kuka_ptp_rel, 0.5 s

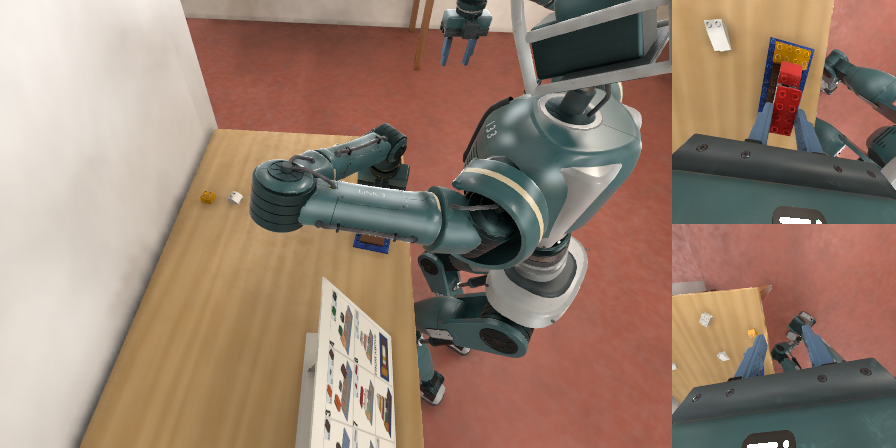R joints 128 68 -103 117 112 -103 96, 360 -299 308, 1 0 -100, -72 -70 0, 50. L joints 108 43 -114 140 85 -63 33, 299 102 136, 8 -18 -98, -89 -45 1, 30. Torso joints 325. Base. Camera 1 650 815, 38 -48 -79, -77 -64 2

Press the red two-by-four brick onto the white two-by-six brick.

L: PTP_REL {A1 -2.74, A2 -0.80, A3 -1.88, A4 -0.43, A5 -4.92, A6 0.98, A7 1.08}
L: GRIP(0.3)
